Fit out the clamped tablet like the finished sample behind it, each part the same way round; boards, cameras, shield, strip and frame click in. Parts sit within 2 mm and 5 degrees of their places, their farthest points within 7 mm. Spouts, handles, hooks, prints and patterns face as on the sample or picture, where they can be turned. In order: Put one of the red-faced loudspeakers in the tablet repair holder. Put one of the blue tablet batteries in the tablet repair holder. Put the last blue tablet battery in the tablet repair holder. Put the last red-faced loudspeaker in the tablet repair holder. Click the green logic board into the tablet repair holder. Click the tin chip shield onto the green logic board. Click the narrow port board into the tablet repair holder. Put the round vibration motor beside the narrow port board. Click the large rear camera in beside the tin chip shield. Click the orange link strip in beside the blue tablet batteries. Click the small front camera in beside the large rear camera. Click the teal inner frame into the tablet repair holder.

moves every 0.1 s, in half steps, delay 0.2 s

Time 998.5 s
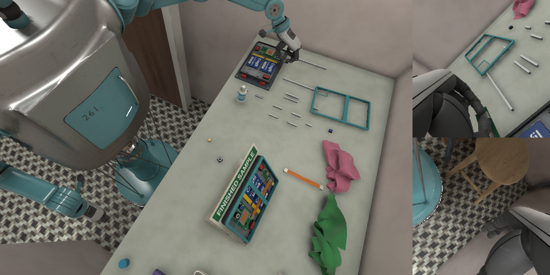C565 R380708268438578507572561466096t515488623i521606624m504606625e325634293 L583659418504600498412504548001t518466606i518443608m506455563e490594441

B468472500
B477479500
B487488500
hold
hold
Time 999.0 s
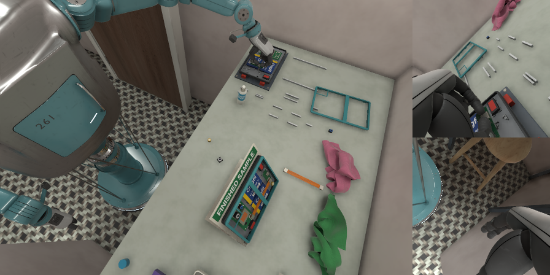C565 R350708261438578507572561466096t515488623i521606624m504606625e299634287 L554659411504600498412505548001t518466606i518443608m506455563e464594435

hold
hold
hold
hold
hold
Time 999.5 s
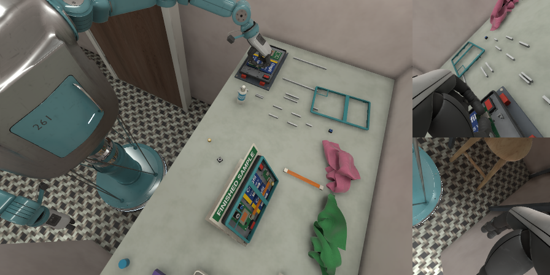C565 R350708261438578507572561466096t515488623i521606624m504606625e298634287 L553659411504600498412504548001t518466606i518443608m506455563e463594435

L502512501
L503524502
L502532501
L498528499
L498516499
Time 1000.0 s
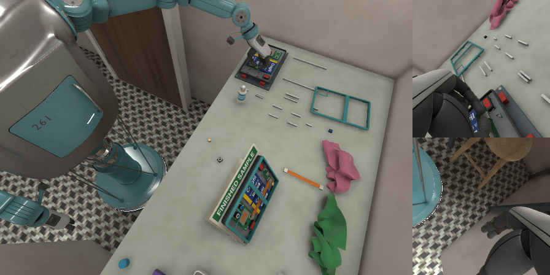C565 R350708261438578507572561466096t515488623i521606624m504606625e298634287 L553662411504600498412504548001t518466606i518443608m506455563e463595434

hold
hold
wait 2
L500498500
hold
hold
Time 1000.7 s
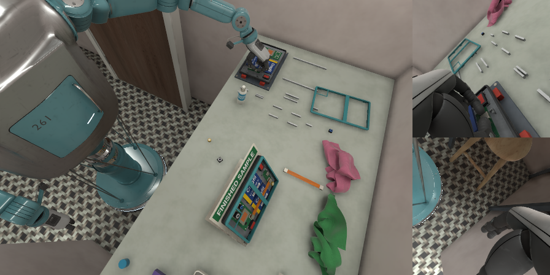C565 R350708261438578507572561466096t515488623i521606624m504606625e298634287 L553665411504600498412504548001t518466606i518443608m506455563e464597433

hold
L501506498500502500500
L501512498500504500500
L501514498
L500514500
L498512499
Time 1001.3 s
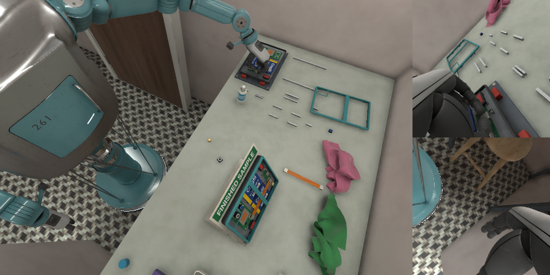C565 R350708261438578507572561466096t515488623i521606624m504606625e298634287 L553667410504600498413504549001t518466606i518443608m506455563e464598432

L500510500
L500508500
L500506500
hold
hold
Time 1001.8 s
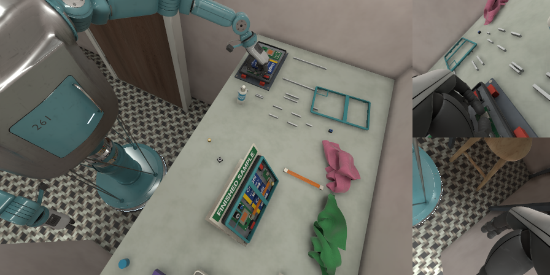C565 R350708261438578507572561466096t515488623i521606624m504606625e298634287 L553669410504600498413504549001t518466606i518443608m506455563e464599431

L500506500t500493496i501506497m500500501
L497510500t500488493i502511494m500500502
L497514500t501482490i503516490m500500501
L497518500
L496522499m500500499
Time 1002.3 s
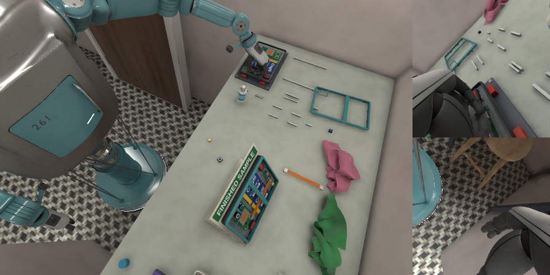C565 R349708261438578507572561466096t515488623i521606624m504606625e298634287 L553670410504600497413505549001t518466606i518443608m506455564e464600431

L496526499
L496528499
hold
hold
L497512498
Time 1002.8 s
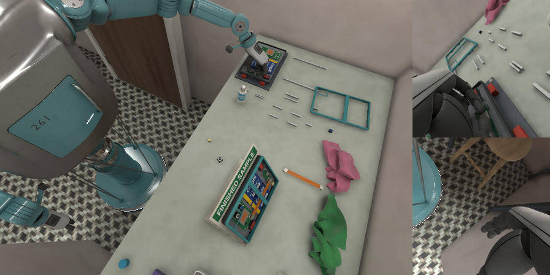C565 R349708261438578507572561466096t515488623i521606624m504606625e298634287 L553670411505600497413506548001t518466606i520443608m506455563e464600431

L500502497t501487494i501513493
L500500497t500495498i500505498
Lt500501500i500499500
Lt499502499i498498499
Lt500503499i499497499
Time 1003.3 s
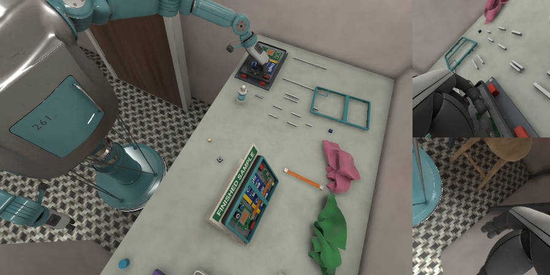C565 R350708261438578507572561466096t515488623i521606624m504606625e298634287 L553670411504600498413505549001t519466606i521444608m506455563e464600431

L500500500t500503500i499496500m500500501
Lt500501500i499496500m500501505
Lm500502507
Lt499500500m500501507
L500498500t499500501m500500506
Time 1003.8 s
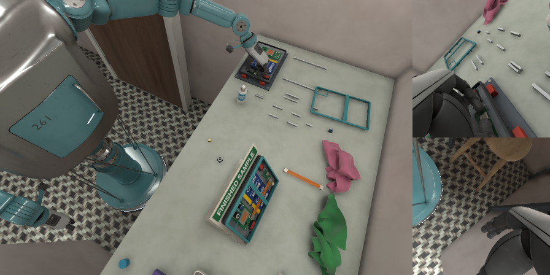C565 R350708261438578507572561466096t515488623i521606624m504606625e298634287 L553670410504600498413504549006t518469606i519439607m506456566e464600431

L500496500
Li499500501
Lm500500501
hold
hold
L500498500
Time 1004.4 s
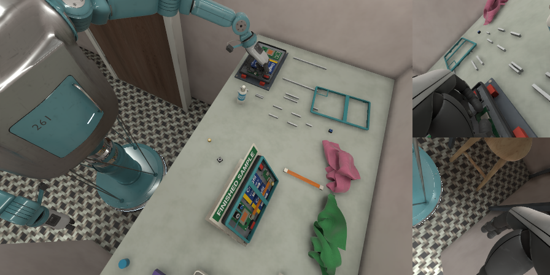C565 R350708261438578507572561466096t515488623i521606624m504606625e298634287 L553670410504600498413504549006t517469607i518438608m506457574e464599431

L500492500
L500474500
L500450500t500502500i500498500
L500422500
L496402499
L475402487500496500500
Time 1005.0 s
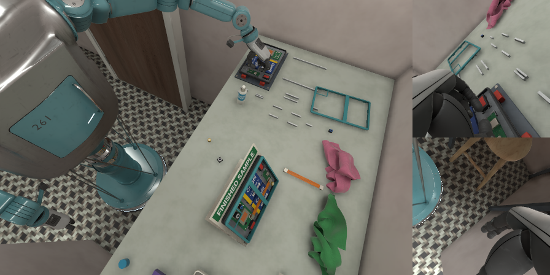C565 R350708261438578507572561466096t515488623i521606624m504606625e298634287 L553662410504600498413504549007t517469607i518437608m506457574e464597433

L451416471500492500500
L425450457499488502500
L408480446499484502500
L401498439499484502500
L399502438499484502500
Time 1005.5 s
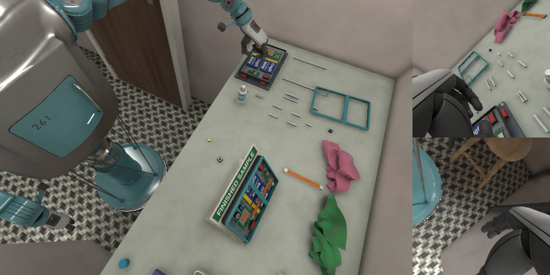C565 R350708261438578507572561466096t515488623i521606624m504606625e298634287 L541642404504600499410504543009t517470607i518436608m506457574e455584444

L401502439499484502500
L402500437499484502500
L411500429499484502500
L423502416499482502500
L446502402499482502500
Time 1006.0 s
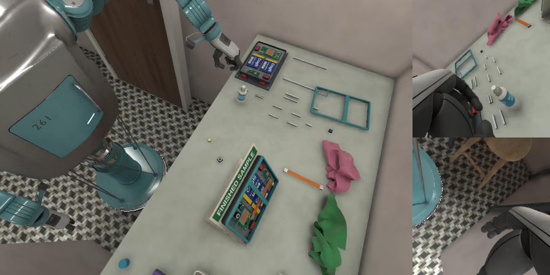C565 R350708261438578507572561466096t515488623i521606624m504606625e298634287 L515642387505600500404505529009t517470607i518436608m506457574e446576450

L465500392499482502500e577566440
L479500387499482502500e587570420
L483498385500482500500e588566398
L485500386500482500500
L485506389500482500500
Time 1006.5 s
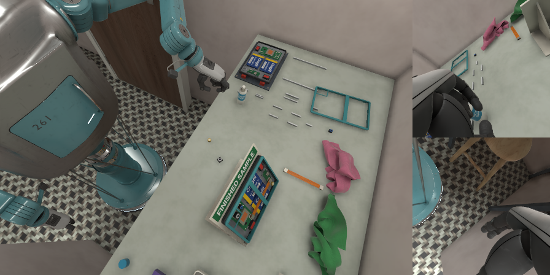C565 R350708261438578507572561466096t515488623i521606624m504606625e298634287 L504642360504600499401504513009t517470607i518436608m506457574e460589439

L484532401502484501500
L486556418500488500500
L491576451500494500500
L496584482e493534480
L500570497
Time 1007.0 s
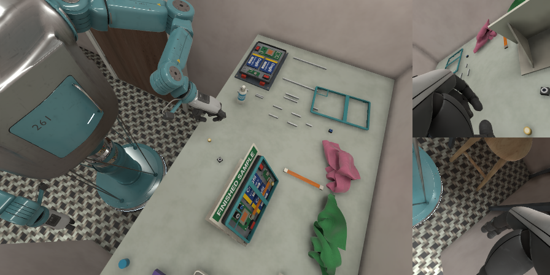C565 R350708261438578507572561466096t515488623i521606624m504606625e298634287 L501650334504600500400504499009t517470607i518436608m506457574e475605409

L500548500
L500526500
hold
hold
hold
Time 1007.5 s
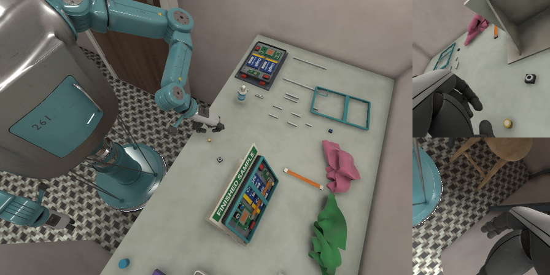C565 R350708261438578507572561466096t515488623i521606624m504606625e298634287 L500663333504600500400504499009t517470607i518436608m506457574e473611407

L501516496
L500534490
L500544487
L501546488
L502542494
L500534497
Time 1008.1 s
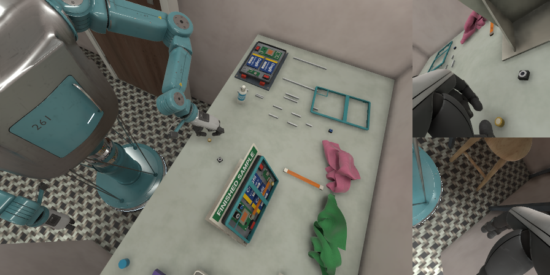C565 R350708261438578507572561466096t515488623i521606624m504606625e298634287 L500668332504600500400504499009t517470607i518436608m506457574e473614405

L500520500
hold
hold
hold
Lt500495500i500506500
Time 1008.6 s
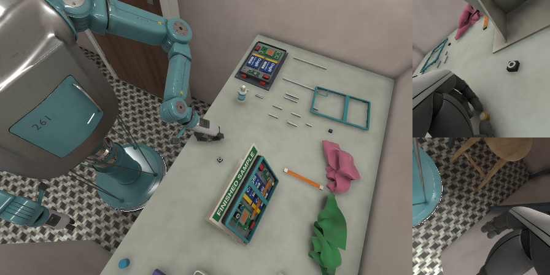C565 R350708261438578507572561466096t515488623i521606624m504606625e298634287 L501677331504600500400504499009t517470607i518436608m506457574e471617403

hold
Li501506500
Li501506499
Lt500503500i500502499
Lt500500498i500503498m500500499
Lt501498498m500500497
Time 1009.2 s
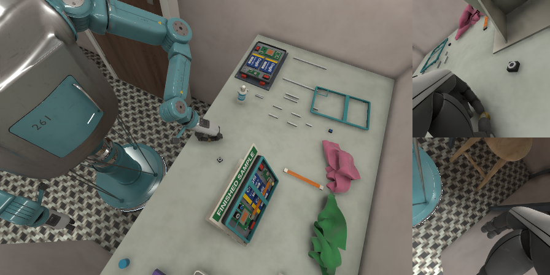C565 R350708261438578507572561466096t515488623i521606624m504606625e298634287 L501676331504600500400504499002t517467607i518442609m506457574e471617403

Lt501497498i501504498
Lm500500497
Lm500500497
L500490500t500498499m500500497e507490498
L500468500m500500497
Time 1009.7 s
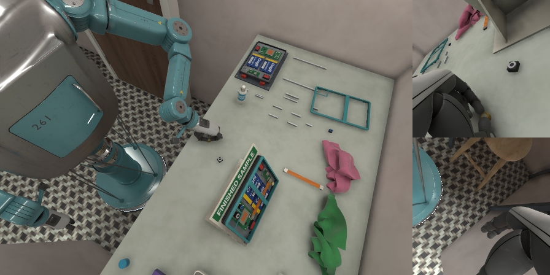C565 R350708261438578507572561466096t515488623i521606624m504606625e298634287 L501676331504600500400504499002t518467606i519443608m506457571e471617403

L500444507500498500500
L501424523m500500497
L501430548500496500500
L502454578500492500500
L500480600502488501500t499498498m500499499
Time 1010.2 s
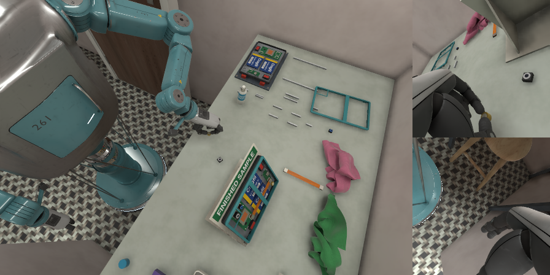C565 R350708261438578507572561466096t515488623i521606624m504606625e298634287 L501666333504600500400504498002t518467607i519443608m507457566e473612406

L502494608502486501500e469458589
L502500608500486500500e463450587
L502500608500488500500
L503500607500488500500
L506500606500488500500
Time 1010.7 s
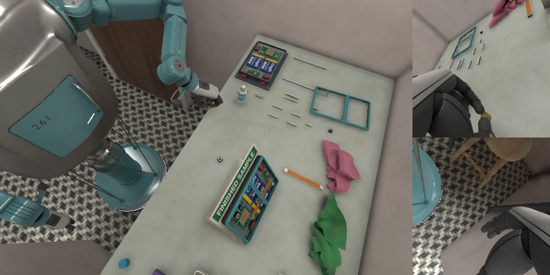C565 R350708261438578507572561466096t515488623i521606624m504606625e298633287 L501659361504600500401504487002t518467606i519443608m507456564e467601427

L518500603502486501500
L537500597502486501500
L556502589500486500500
L573500579500486500500
L581500572500486500500
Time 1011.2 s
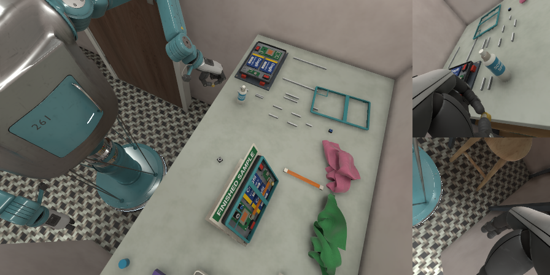C565 R350708261438578507572561466096t515488623i521606624m504606625e298633287 L506659388504600501403504475002t518466606i519443608m507456564e454587444

L584498568501486498500
L584500568501488498500
L584500568500488500500
L578504563498488499500
L569514554500488497500
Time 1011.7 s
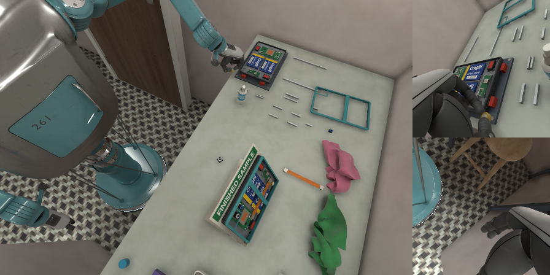C565 R350708261438578507572561466096t515488623i521606624m504606625e298633287 L528660408503600502407504463002t518466606i519443608m507456564e453585445

L550522540501492498500
L526530519
L508528506
hold
hold
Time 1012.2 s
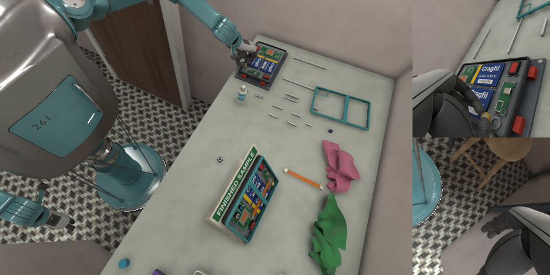C565 R350708261438578507572561466096t515488623i521606624m504606625e298633287 L541665418503600501410504457002t518466606i519443608m507456564e457590441

hold
L499506502
L500512503
L502514501
L500512500
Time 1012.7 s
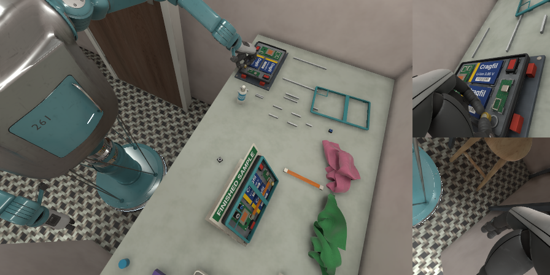C565 R350708261438578507572561466096t515488623i521606624m504606625e298633287 L541666418504600502410504457002t518466606i519443608m507456564e457591440

L500512500
L500510500
L500510500
L500508500
hold
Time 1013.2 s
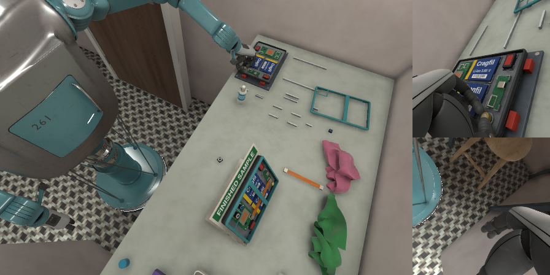C565 R350708261438578507572561466096t515488623i521606624m504606625e298633287 L541669418504600502410504457002t518466606i519443608m507456564e458593440

L500502500500498500500
hold
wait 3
Lt500499499i500502499
Lt500501500i500501500
Li500499500
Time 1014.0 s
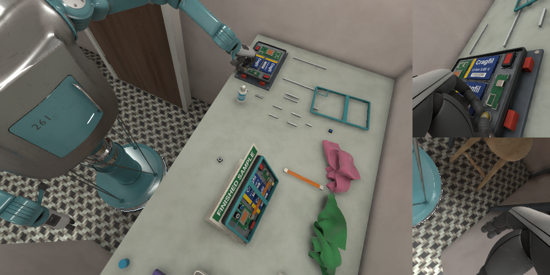C565 R350708261438578507572561466096t515488623i521606624m504606625e298633287 L541670418504600502410504456002t518466606i519443608m507456564e458593439

Lt500502500i500498500
Lt500503500i500497500
L500500500i500497500
Lt500503501
Lt500503501
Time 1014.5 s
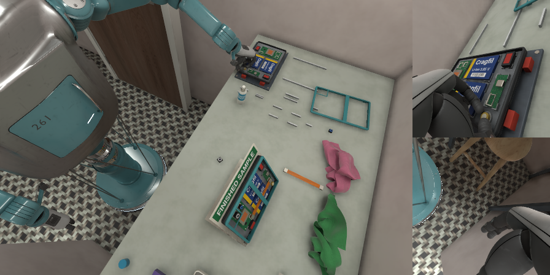C565 R350708261438578507572561466096t515488623i521606624m504606625e298633287 L541670418504600502410504456005t518468606i519441608m507456564e458593439

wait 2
L498488499
L498468499t499503501
L486452485t499503501i499496500m500501503
L464450458500498500500t500501500m500500506
L443462435500496500500t500499500m500500506
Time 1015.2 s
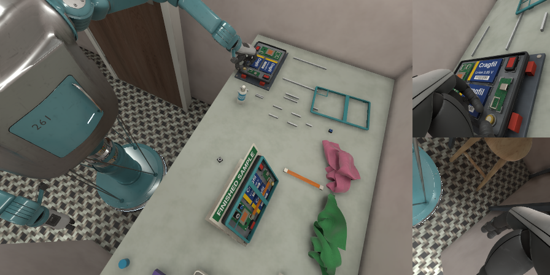C565 R350708261438578507572561466096t515488623i521606624m504606625e298633287 L541666418504600502410504456009t517472607i519439608m507456564e458592440

L433482423500494500500m500500506
L429496418500494500500m500500504
L427502414499494502500m500500503e518510483
L426502415499494502500e521516478
L429500415499494502500
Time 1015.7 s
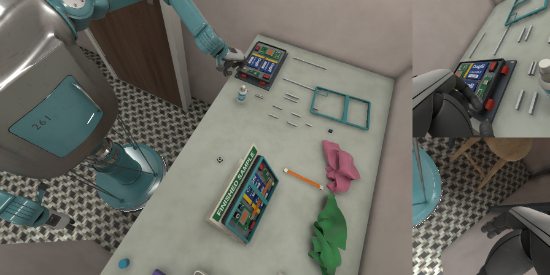C565 R350708261438578507572561466096t515488623i521606624m504606625e298633287 L525660399504600502412505452010t517471607i518435608m507457573e456590442

L431502412500494503500
L440502406502494501500
L458504399500494500500
L480506393499494502500
L495506389500494503500e545548396
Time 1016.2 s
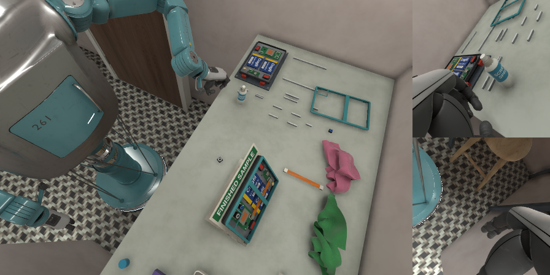C565 R350708261438578507572561466096t515488623i521606624m504606625e298634287 L507660375504600502415504447010t517471607i518435608m507456574e464598433

L501506388502496501500e539538390
L503508388500496500500e531532388
L505508389500496500500e521528388
L505506389500496500500e515522386
L503508388498494499500e507514386
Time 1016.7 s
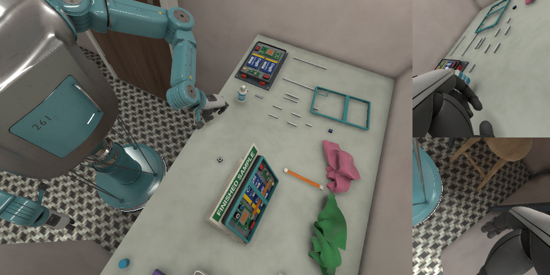C565 R350708261438578507572561466096t515488623i521606624m504606625e298634287 L506662346503600502418504443010t517471607i518435608m507456574e474610406

L504508394498494499500
L504504404
L503504422500498500500
L503504442
L502504467498498499500
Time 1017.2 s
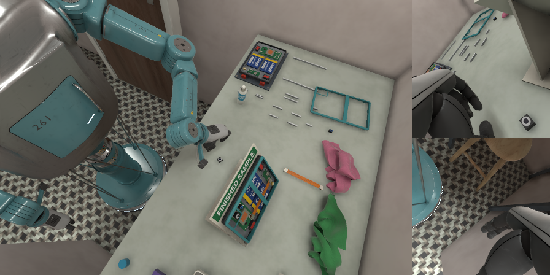C565 R350708261438578507572561466096t515488623i521606624m504606625e298634287 L508663318503600503420504440010t517471607i518435608m507456574e476614376

L501500486
hold
L500500500
hold
hold
L504516498
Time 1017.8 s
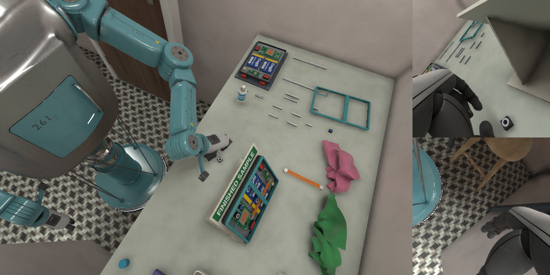C565 R350708261438578507572561466096t515488623i521606624m504606625e298634287 L508664312503600502421504439010t517471607i518435608m507456574e474613367

L506534495
L508544493
L508548493
L506542495
L502534497
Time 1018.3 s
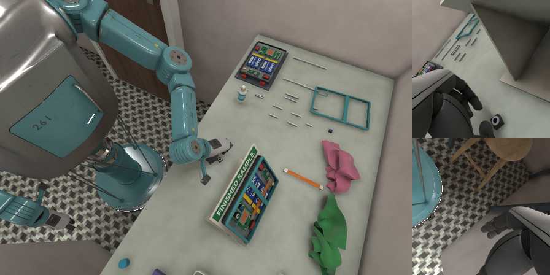C565 R350708261438578507572561466096t515488623i521606624m504606625e298634287 L510671311503600502421504439010t517471607i518435608m507456574e473615366

L500520500
L500506500
hold
hold
Lt500495500i500505500
hold
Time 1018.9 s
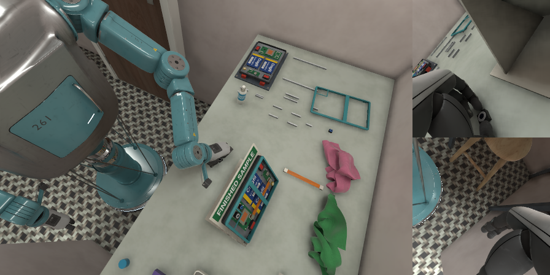C565 R350708261438578507572561466096t515488623i521606624m504606625e298634287 L510677311503600502421504439010t517471607i518435608m507456574e470618364

Li500505500
Li501506500
Lt500502499i500502499
Lt501500498i501503498m500500499
Lt501496497i501504497m500500497
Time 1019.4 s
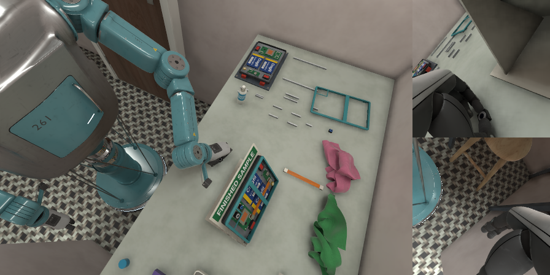C565 R350708261438578507572561466096t515488623i521606624m504606625e298634287 L510677311503600502421504439004t517468607i518441609m507456574e471618364

hold
Lt500494498i501506498m500500497
Lm500500497
L500488500m500500497
L500466500i501506497m500500497e512482504
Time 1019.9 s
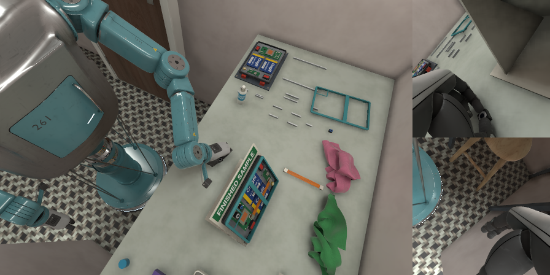C565 R350708261438578507572561466096t515488623i521606624m504606625e298634287 L510677311503600502421504439004t518468606i518441608m507456570e471618364

L500440507e519472514
L499418522500498500500m500500497e524468528
L498414546500494500500e527470547
L498428573502492501500m500500497e533456569
L498446593502490501500e536438586
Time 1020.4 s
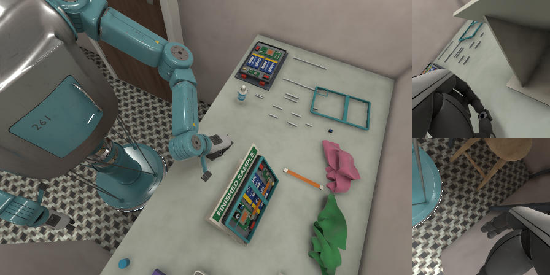C565 R350708261438578507572561466096t515488623i521606624m504606625e298633287 L510662314503600502422504438004t518467607i519441609m507456566e474613367

L497456605502488501500e530432594
L495462608500486503500m500499499e518438596
L496462606500486503500e507444595
L496462606502488501500e497450595
L496462606500488500500e487456595
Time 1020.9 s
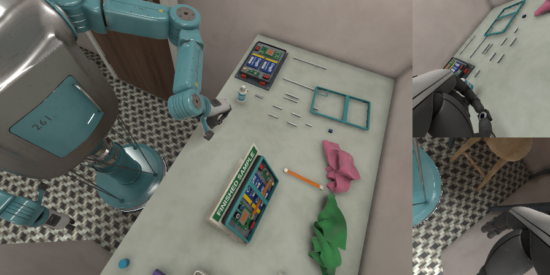C565 R350708261438578507572561466096t515488623i521606624m504606625e298634287 L509649339503600502428504431004t518467607i519441609m507456563e481599390

L496462606500488500500e478460593
L496460606502488501500e471454593
L496460606502488501500e464446588
L497462605502488501500e457458585
L495462604500488503500
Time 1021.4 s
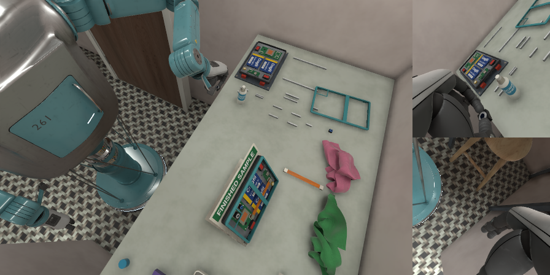C565 R350708261438578507572561466096t515488623i521606624m504606625e298634287 L507638367503600503436504423004t518467607i519441609m507455563e477586415

L494462605500488503500
L495462601500488500500
L498466590501490498500
L498472573503492500500
L498480553502494501500
